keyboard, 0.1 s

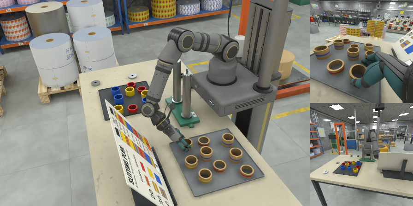R 90 836 843, 62 77 15, 23 0 -97, 43, tips 13 11 104, 18 66 105, 3 67 105. Base. Camera 1646, -3 59 81, 100 5 0

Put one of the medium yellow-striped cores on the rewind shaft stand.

> r17 w2 x15
